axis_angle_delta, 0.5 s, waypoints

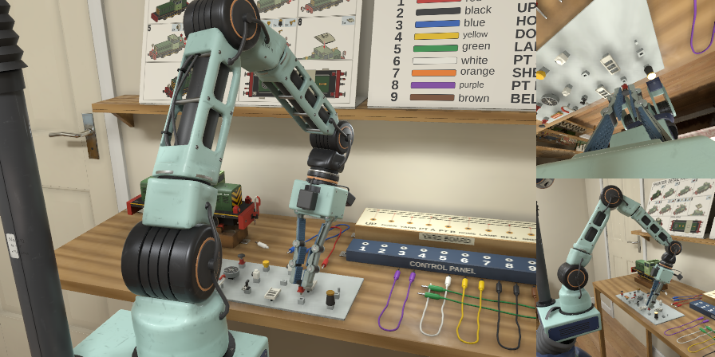R 362 -69 865, -40 11 -91, -27 -96 0, 15. Base. Camera -542 -390 1376, 88 37 -31, 37 -93 -5

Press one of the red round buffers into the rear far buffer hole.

position: 1.2 0.6 1.0; rotation: 0.59 -0.54 0.60 6.7; gripper: 0.0
base: 0.0 0.0 0.0
